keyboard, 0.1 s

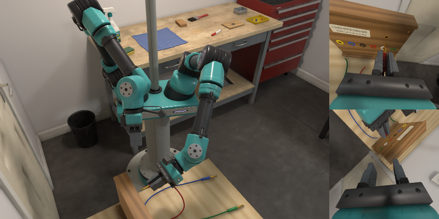R -114 688 658, 5 88 -48, 9 -48 -87, 43. L -58 834 573, -82 37 -44, -47 1 88, 11. Camera 980, -1 64 77, 100 2 0

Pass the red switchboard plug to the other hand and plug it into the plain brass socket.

L> x10
